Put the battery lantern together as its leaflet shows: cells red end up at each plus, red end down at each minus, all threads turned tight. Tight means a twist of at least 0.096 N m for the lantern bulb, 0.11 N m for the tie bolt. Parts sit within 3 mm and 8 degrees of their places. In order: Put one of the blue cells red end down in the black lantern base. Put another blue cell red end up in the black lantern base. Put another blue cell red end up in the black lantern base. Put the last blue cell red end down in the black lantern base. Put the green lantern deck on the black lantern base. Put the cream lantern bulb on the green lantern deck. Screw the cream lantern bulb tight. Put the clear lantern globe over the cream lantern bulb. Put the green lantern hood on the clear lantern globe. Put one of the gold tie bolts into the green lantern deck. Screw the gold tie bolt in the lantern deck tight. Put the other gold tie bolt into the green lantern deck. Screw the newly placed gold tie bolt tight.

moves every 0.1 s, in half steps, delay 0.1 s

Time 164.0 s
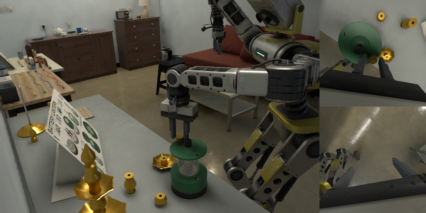C524 R583591642500600500498500600110e567507577 L509615432499600500408499540035e568555390

L500500500501392498500
L500502500500410500500
L500500500500450500500
L500498500500484500500
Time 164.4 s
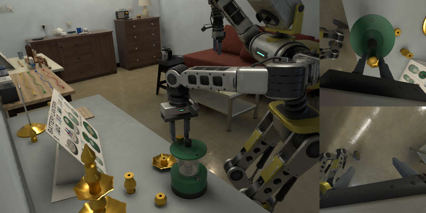C524 R583591642500600500498500600110e567507577 L510615433500600501405500469035e568553391

hold
L500500500
L500500500500502500465
hold
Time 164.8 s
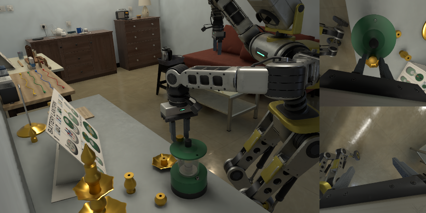C524 R583591642500600500498500600110e567507577 L509615433500600501406500466031e568553391

L500500500500500500500
hold
L500502500500508500500
L498502499500544500500
L498502499500582500500
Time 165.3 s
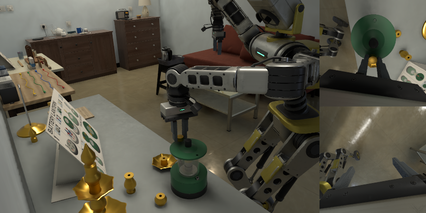C524 R583591642500600500498500600110e567507577 L509615433500600501405500468023e568553391

L498502499499604502500
L498502499499612502500e500500500
L496502499499616502500
L496502499499618502500
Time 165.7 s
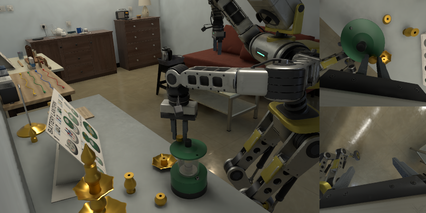C524 R583591642500600500498500600110e567507577 L509615433500600501408500540023e568554391

L496502499499616502500
L498502499501616503500
L498502499501616503500e500500500
L497502501499618502500
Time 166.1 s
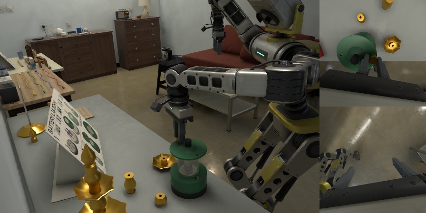C524 R583591642500600500498500600110e567507577 L509615433500600501474499597023e568556391

L497502501499618502500
L497502501501616503500
L499502502501616503500
L500502500499618502500e500500500
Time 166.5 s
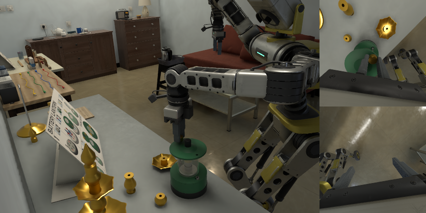C524 R583591642500600500498500600110e567507577 L509615433500600501559499581023e568556391

L499502502499618502500
L499502502499616502500
L500502500499616502500
L500502500499618502500e500498500
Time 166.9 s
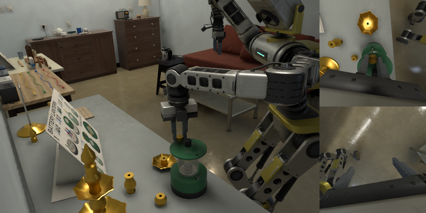C524 R583591642500600500498500600110e567507577 L509615433500600501600500504023e568557390

L499502502499618502500
L502502501500618500500
L502502501500618500500
L502502501500614500500
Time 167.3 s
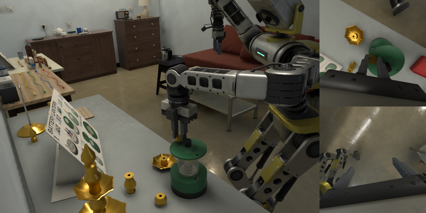C524 R583591642500600500498500600110e567507577 L509615433500600500565500424023e568557390

L500502500500606500500
L501502498500590500500e503496499
L501502498500552500500
hold
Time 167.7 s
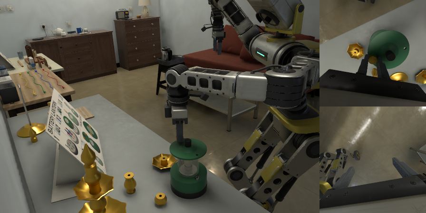C524 R583591642500600500498500600110e567507577 L509615433500600500492500400023e568558390

L500502500500502500500
hold
L501502498500500500512
hold
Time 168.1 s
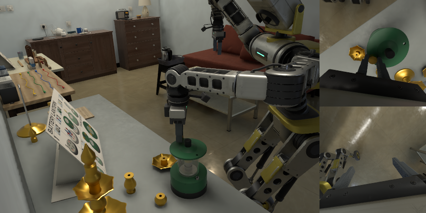C524 R583591642500600500498500600110e567507577 L509615433500600500484500401023e568557390

L500502500
hold
L499500502502490501500
L500498500502456501500
